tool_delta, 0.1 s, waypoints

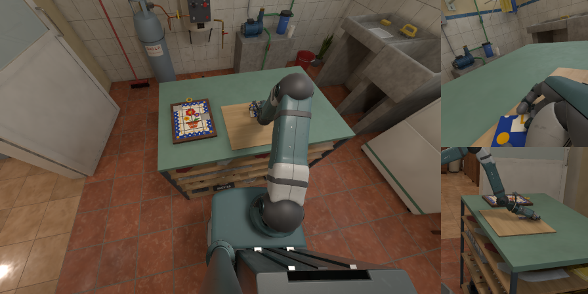R 225 706 734, -47 58 67, 82 -1 58, 30, tips 15 16 108, 16 78 110, 6 43 69. Base. Camera 723, 0 86 50, 100 0 0

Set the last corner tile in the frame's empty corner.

R497499502501499501504t499498504i499503503m500500501 B500500500
